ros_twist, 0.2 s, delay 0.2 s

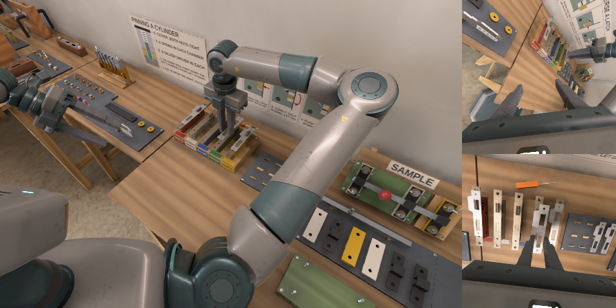R 539 -283 969, -1 0 -100, -65 -76 1, 23. L 484 69 1043, 1 -70 -71, 0 -71 70, 88. Base. Camera -21 -252 1537, 62 -5 -78, -9 -100 -1

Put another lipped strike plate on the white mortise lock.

right_twist: {linear: {x: 0.076, y: 0.075, z: -0.045}, angular: {x: 0.00, y: 0.00, z: 0.00}}
right_gripper: {position: 0.019}
left_twist: {linear: {x: 0.000, y: 0.002, z: 0.000}, angular: {x: 0.00, y: 0.00, z: 0.00}}
left_gripper: {position: 0.088}
cmd_vel: {linear: {x: 0.000, y: 0.000}, angular: {z: 0.00}}
